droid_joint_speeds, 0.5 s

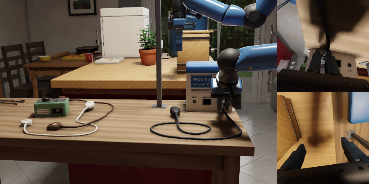R joints 15 25 90 0 -115 -15, 555 -340 228, 0 -1 -100, 0 100 -1, 94. L joints -21 1 81 38 -72 -80, 404 -44 42, -2 -62 -78, 100 -4 0, 16. Torso joints 817. Camera 574 1016 332, 12 -97 -22, -99 -12 -3

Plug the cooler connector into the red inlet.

[0.01, 0.00, -0.01, 0.01, 0.00, -0.01, 0.00, 0.12, -0.05, 0.05, 0.02, -0.08, -0.09, 0.53, 0.000]
